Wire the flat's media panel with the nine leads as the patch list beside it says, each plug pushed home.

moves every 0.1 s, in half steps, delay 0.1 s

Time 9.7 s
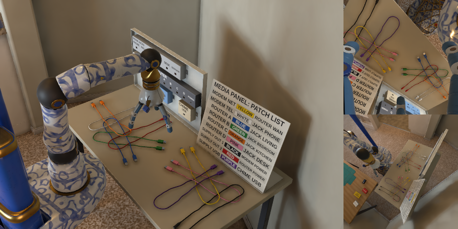C537 R483719529500600500423500564142t500418647i571541647m429541647e411665493

hold
R500494500
R500482500e500482500
R500466500e500464500
R500454500e500456500
R500448500e501458503
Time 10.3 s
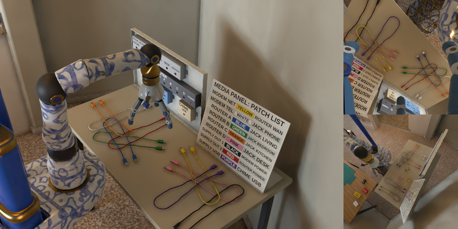C537 R483714529500600500423500564142t500418647i571541647m429541647e411661493

R500454500e501460503
R500460500e500460500
R500462500e500460500
R500468500e501460498
R500484500e499472497
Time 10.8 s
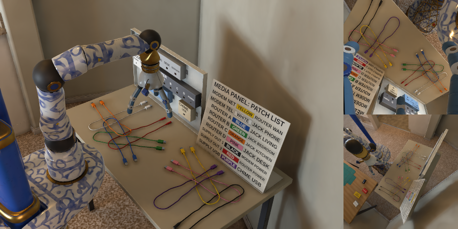C537 R483702529500600499423500564142t500418647i571541647m429541647e411650493

hold
hold
hold
hold
R506502526494494487500t500502500i499499500m501499500
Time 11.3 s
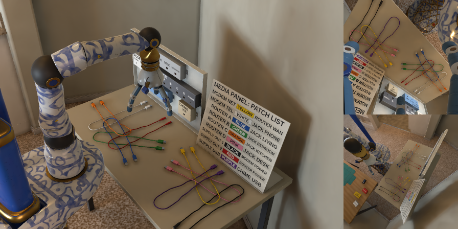C537 R483701529500600500423500564142t500418647i571541647m429541647e411646493

R516508553488488472500t500507500i494497500m506497500
R533520575482484459500t500512500i490494500m510494500
R550534585481482450500t500511500i490495500m510495500
R560542592480482442500t500509500i491495500m509495500
R560544592482482439500t500506500i491495500m509495500
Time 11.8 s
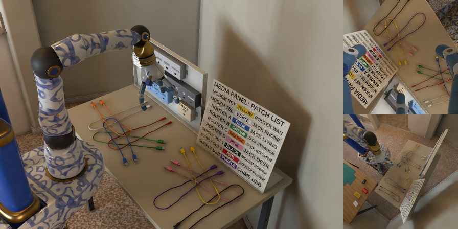C537 R493706545533594487421535551123t500430647i560535647m440535647e408644502

R555548597486480436500t500505500i491494500m509494500
R548550597487476439500t500505500i491495500m509494500
R532556600485472445500t500506500i491495500m509495500
R512562607484466452500t500507500i491495500m509495500
R485568605484464463500t500508500i490494500m510495500e478522614
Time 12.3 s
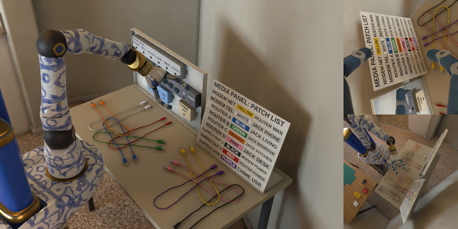C537 R507720572578561486444578527098t500439647i547528647m453527647e405642528

R462570598484464477500t500508500i490494500m510494500e470526603
R445568591481466489500t500509500i490494500m510494500e470528587
R439568585482470499500t500508500i490494500m510494500
R438568582488474505500t500508500i489494500m511494500
R440568583492478509500t500511500i489494500m511493500
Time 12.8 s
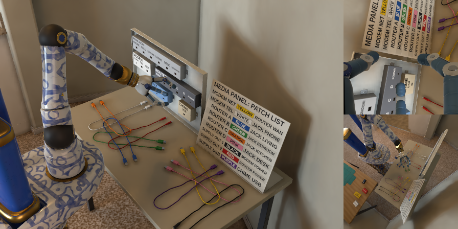C537 R495738598588548503452588497068t500452647i533519647m467519647e399649555

R442568584495480513500t500512500i489493500m511493500
R443570582498480515500t500513499i489493499m511493499
R443568582501478514500t500513499i494497499m506497499
R443566582501478514500t500513500i495497500m505497500
R439566580500476516500t500512500
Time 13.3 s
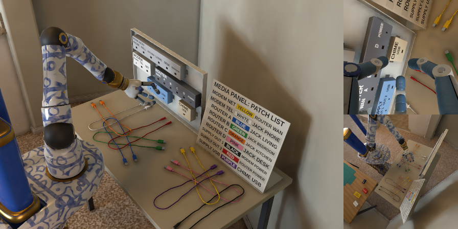C537 R479758621579558518444581484034t500470646i520511647m480511647e394658569

R436564578498472515500t500501499i495497498m505497498
R434562577498470515500t500508496i486492493m514492493e483534534
R433560576496472514500t500501500i498499499m502499499
R438554571496474511500t500509498i493496497m507496497
R448548565497474510500t500512496i490494494m510494494
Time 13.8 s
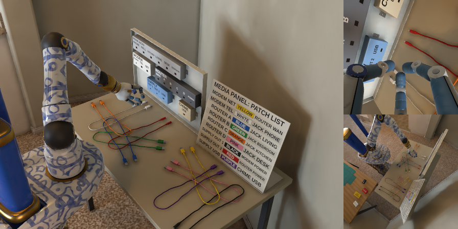C537 R461776643565568533440573467014t500480645i511506644m489506644e390668580

R463538555498480508500t500498502i506503503m494504503
R477530544500486504500t500495503i509505504
R489516526501492503500
R497502510t500498501m495503502
hold
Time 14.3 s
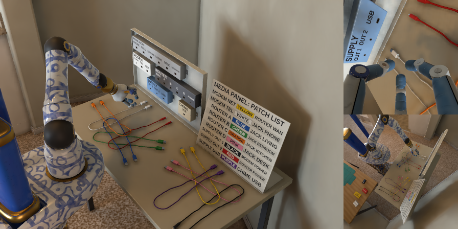C537 R453785655557572540442569458022t500480647i516509646m484510647e390676586

hold
hold
hold
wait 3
B502504500
B509514500
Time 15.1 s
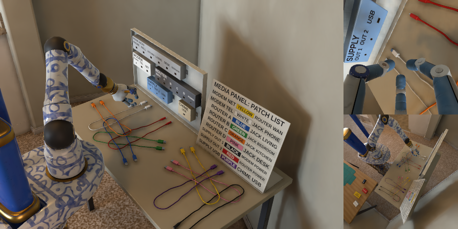C537 R453785655557572540442569458023t500480647i517509646m483510647e390676586

R501500503 B517527500
R500502504 B522537500
B523539500
B520533500
B513523500
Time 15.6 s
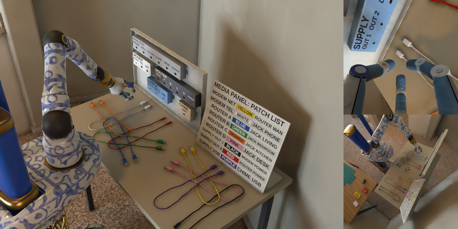C537 R447785671557572540442569458024t500480647i517509646m483510647e384676602

hold
hold
hold
hold
hold
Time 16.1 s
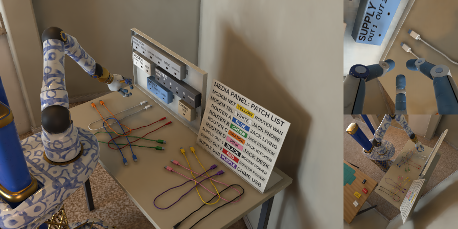C537 R445784677557572540442569458024t500480647i517509646m483510647e382676609

hold
hold
hold
R505526503
R510554506
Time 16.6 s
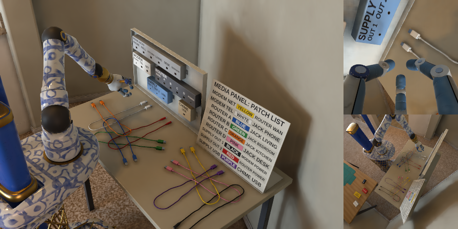C537 R445785677557572540442569458024t500480647i517509646m483510647e382676609

R511560509
R509550508
R502528504
R502510501
R500500500
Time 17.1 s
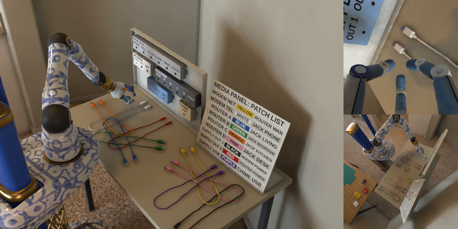C537 R447797679557572540442569458024t500480647i517509646m483510647e384686615

hold
hold
hold
Rt500501500i499500500m501500500
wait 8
R525516512
R548532525
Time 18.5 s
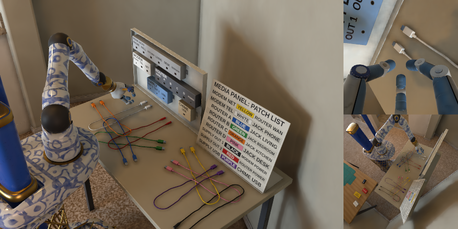C537 R447797679557572540442569458022t500481647i516509646m484510647e385685615

R549542526
R537540519
R521536512
R509528505
R503514502
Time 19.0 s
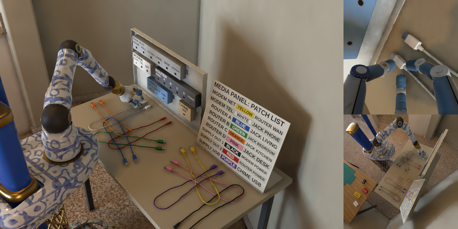C537 R458808684557572540442569458022t500481647i516509646m484510647e392697620

R502504501
Ri501501501m499502501
Ri502502502m498503501
Ri493497500m507497500
Ri487494494m514493493
Rm513493493
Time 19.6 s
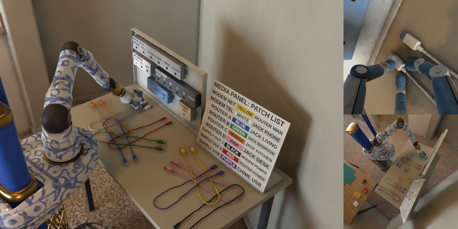C537 R458809685557572540442570458020t500481647i515508646m485508646e393698621

hold
Ri496499498m505499497
hold
Ri496501499
hold
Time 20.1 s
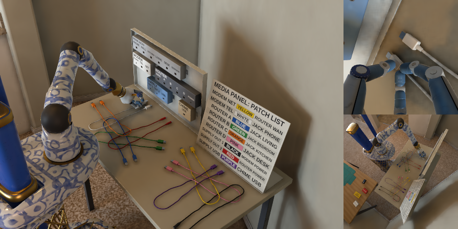C537 R458810685557572540442569458007t500481647i508503643m493503642e393698621

hold
Ri496500498
hold
hold
hold
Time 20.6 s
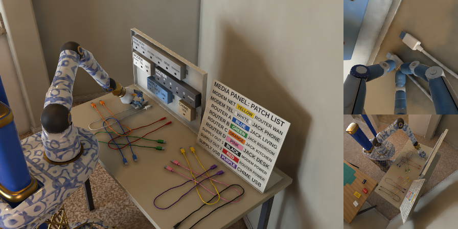C537 R458810685557572540442569458008t500481647i508504643m493503642e393698621

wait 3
Ri487493491m513494491
hold
Ri487494491
R499500502i488498493m513497492
Rm513498492
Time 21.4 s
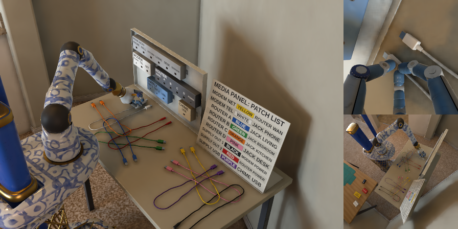C537 R458810685557572540442569458006t500481647i507500642m493500641e393698621

Rt500501499
hold
hold
hold
Rt500500501i485497491m515497491
hold
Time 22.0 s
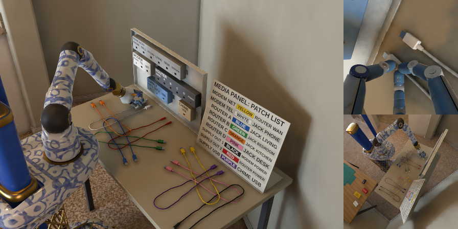C537 R458810685557572540442569458006t500481646i507500642m493500641e393699621

Rt500501501
hold
Rt500502500
Rt500502499
hold
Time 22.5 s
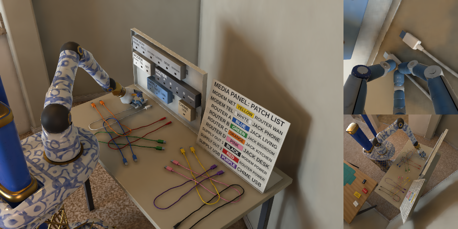C537 R458810685557572540442569458006t500482647i507500642m493500642e393699621

hold
hold
R501468498
R498434499501498503500e478454482
R489412503e467440474
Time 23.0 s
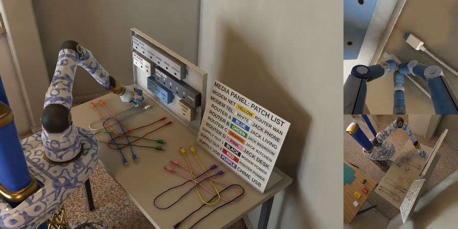C537 R458805685556572541442569458006t500482647i507500642m493500642e392697620

R476400509501500505500e483428465
R459394518502498508500
R448396523502498508500
R441400526501498510500
R441406530501496510500
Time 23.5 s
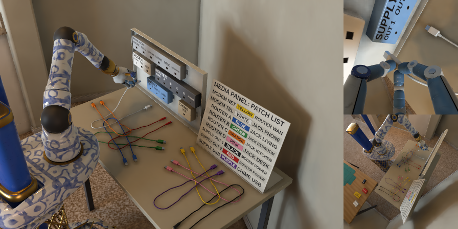C537 R448778689551574543438567459005t500482647i507500642m493500642e393676609

R461424540501496510500
R486450548501498510500
R513486545500498507500
R529514533
R522516518
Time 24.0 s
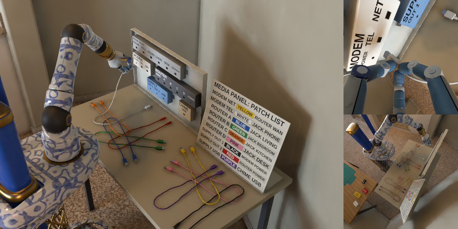C537 R444766701545578544434562458005t500482647i507500642m493500642e405673605

R509506505
hold
hold
R514502504
R528504507
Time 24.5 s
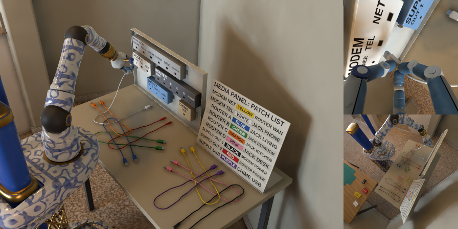C537 R445767702544578545434562458005t500482647i507500642m493500642e405674606

R523504504502502501500
hold
hold
hold
hold
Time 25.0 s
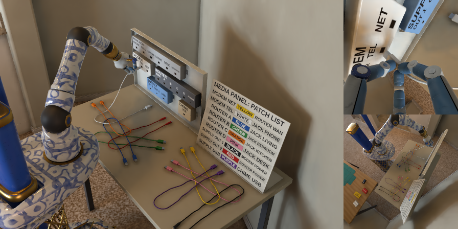C537 R449768702545577545434562459005t500482647i507500642m493500642e407675606

R503498502
R507498504
R511500504
R509500505
R508498507
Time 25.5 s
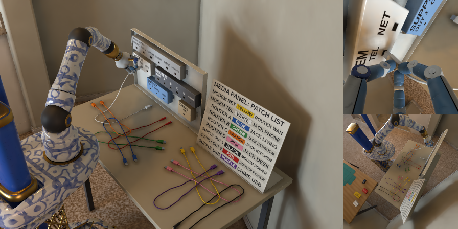C537 R451767703545577545434562459005t500482647i507500642m493500642e409676607

R508498507
R510498506
R514496508
R517494510t500498500
R517494510t500497500
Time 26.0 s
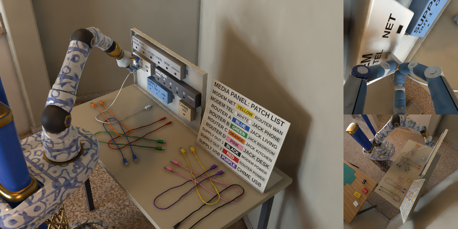C537 R452767705544578545434562458005t500483646i507502642m493502642e410677607

R518496513t500498500i485494490m515494490
R520498514
R517500510i486491490
Ri485492490m515493490
R514500508
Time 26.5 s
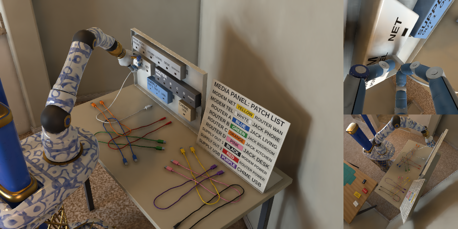C537 R454766706544578545433562458008t500480646i507505643m494504643e412679608

R514500508501500498500
hold
hold
hold
Ri500500498m498501499
Ri506504499m494504499
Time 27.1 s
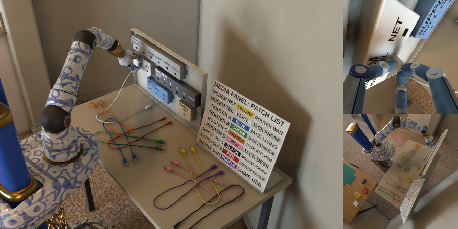C537 R454766706544578545434562458009t500480646i507506643m494505643e413679608

Ri507503499m493503499
Ri508500499m492500499
Ri510498499m488498500
R503502502i506502500m484496503
R502502501500500500500i503502502m482498505
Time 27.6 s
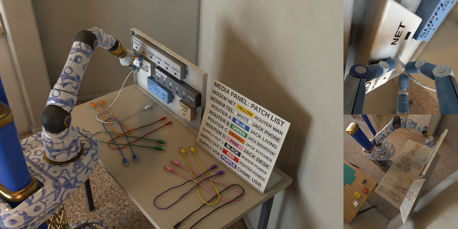C537 R456766707544578545434562458019t500480646i515509641m489510640e413679608

R500500500t500500501i500502503m497502504
Rm504504502
Rm508503500
Rm506501500
Rt500499500i499500500
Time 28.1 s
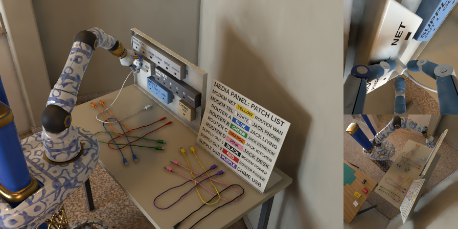C537 R456766707544578545434562458025t500481647i518511643m480511644e413680608

R497494498
R489474487
R480452470499498497500i500500502
R481452441499496495500i500499503m500499502
R492470414499496495500
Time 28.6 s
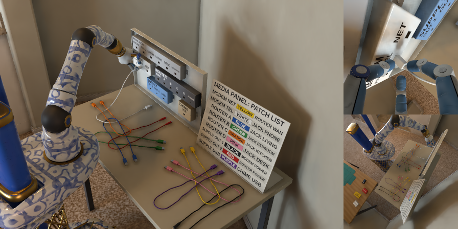C537 R454761704545577545435563458024t500480647i517511643m483511645e411674605

R507506400497496494500
R518540402497496494500
R515552426499496495500m501499500
R509548452498500496500
R506546462498502496500i500500501
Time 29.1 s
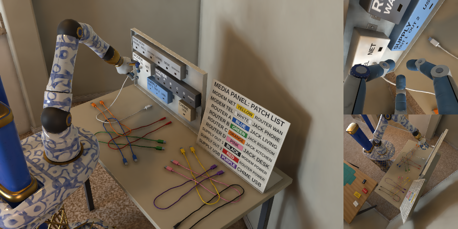C537 R455764681547574547440566455023t500480647i517510646m483510646e401662596

R505544464498502496500
R499564462498504496500
R497590461499508495500
R488600472499510495500
R484596484499508495500
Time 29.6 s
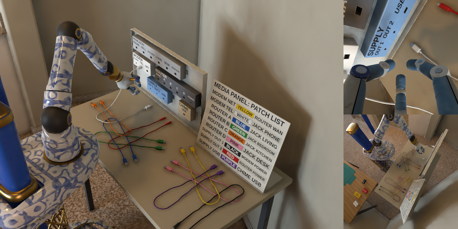C537 R456781671552574544442568455023t500480647i517510647m484509646e401668602

R492582493500506496500
R502568501
R504544505500502500500
R502516504
hold
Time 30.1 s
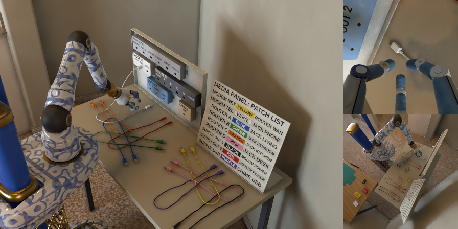C537 R454801669556572541441569458023t500480647i517510647m484509646e405682612

hold
R503500502
R525508512e505514507
R547516523500498500500
R548524525
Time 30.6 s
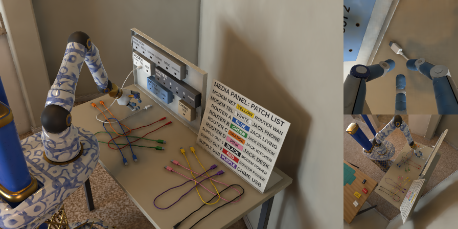C537 R457802670556572541441569458023t500480647i517510647m484509646e406683613

R536530518
R520528509
R510524503
R502512501
Ri500501500
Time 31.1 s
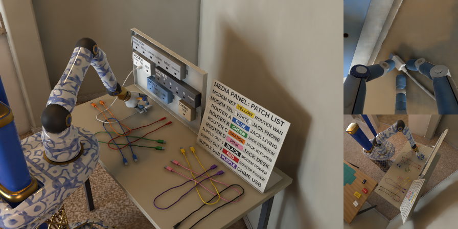C537 R465809675556572541442569458022t500480647i517509646m484509646e411692616

R500504500i500503501m499502501
Ri500505501m499504502
Ri492499501m508498501
Ri486495494m513494494
Ri488495494
Ri491497495m508496494
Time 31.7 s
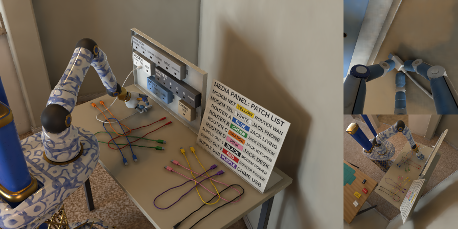C537 R465810675556572541442569458014t500480647i511506646m489506646e411692616

Ri494499497m506499497
Ri494500498m505500498
hold
Rm505500498
hold
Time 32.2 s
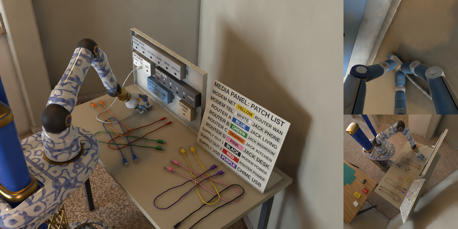C537 R465810675556572541442569458010t500481647i508504644m491504644e411692616

hold
Ri486494491m514494491
hold
Ri487494491
Ri487497493m513498493
Ri487499493
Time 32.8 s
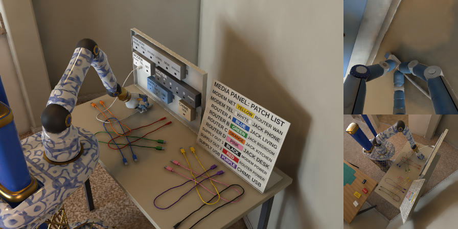C537 R465810675556572541442569458008t500481647i508501643m492500643e411692616

hold
hold
hold
hold
Ri487497493m513497493
Ri485497491m515497491
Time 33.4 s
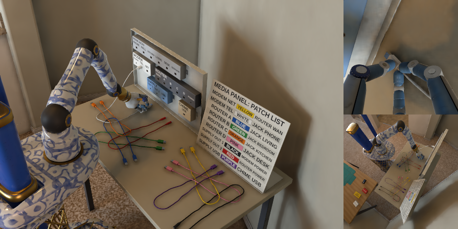C537 R465810675556572541442569458008t500480647i508501643m492500643e411692616

hold
hold
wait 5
Ri506504500m494504500
hold
Ri506504500m494504500
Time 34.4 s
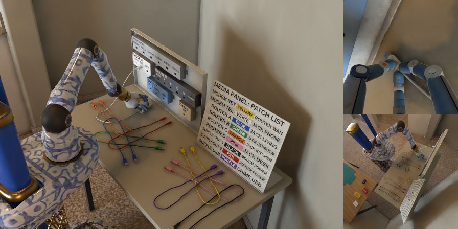C537 R465810675556572541442569458010t500480647i509501642m490501642e411692616

Ri508505501m492505501
Ri506506503m494506503
Ri504505504m497505504
Ri501503503m500503503
Rt500501500i499503503m501502503
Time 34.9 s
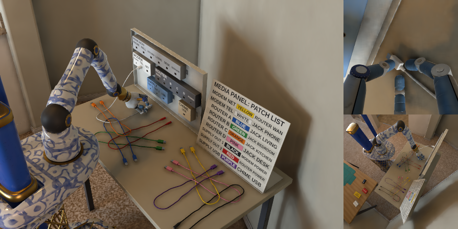C537 R465810675556572541442569458023t500480647i517508645m482508645e411692616

R500502500i498504503m502503503
Ri498505503m503504503
Ri499507502m502506502
Ri500508501m501507501
R500502500i501509500m499508499
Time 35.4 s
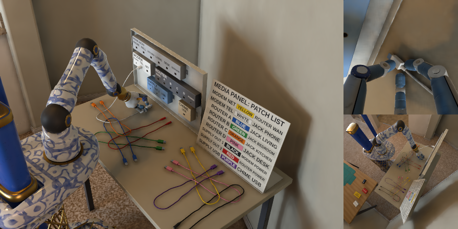C537 R465809675556572541442570458020t500481647i515508647m485508648e411692616

R495486497i503510499m497509499
R487468490
R476466481i502495500m498495500
R467476474m500493500
R471486478i499493500m501494500
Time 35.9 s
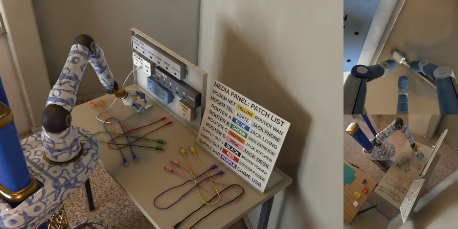C537 R461804672556572541442569458027t500481647i518514647m482513647e409686613

R487494490
hold
hold
R492496493
R485492487
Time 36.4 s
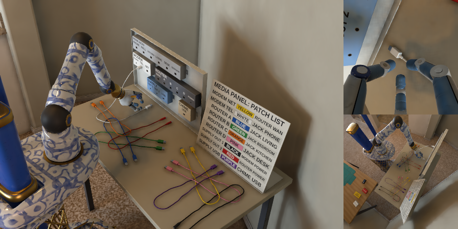C537 R458802670556572541442569458022t500481647i517509647m483509647e408683612

hold
R497498498
hold
hold
Ri496498500m503498500
hold
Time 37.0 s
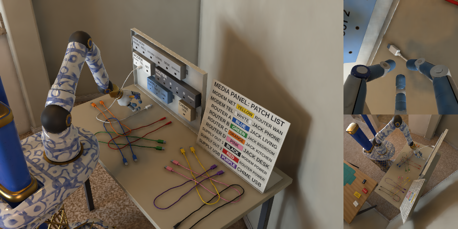C537 R456801668556572541442569458022t500481647i517509647m483509647e407682611

hold
Rm502499500
hold
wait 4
R523510516500494500500
R545520531500488500500
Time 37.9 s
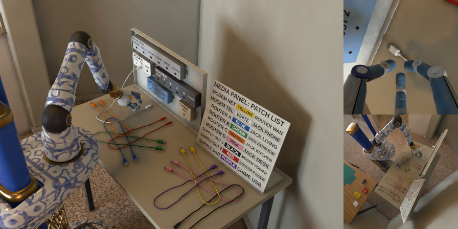C537 R456801668556572541442569458017t500481647i513507647m487507647e407682611

R546528529500488500500
R532530521501490498500
R518530513
R508526507
R503514502
